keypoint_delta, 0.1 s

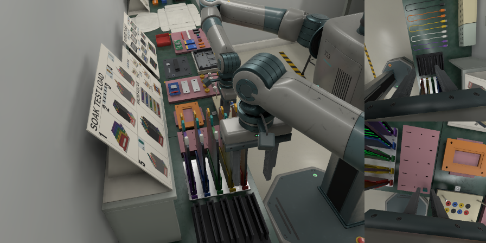R 88 813 942, -9 100 -1, -14 0 99, 30. L 98 539 415, 0 100 0, -99 0 -14, 60. Camera 893, -7 65 75, 99 11 0

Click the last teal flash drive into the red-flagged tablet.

R500523500 L500500500
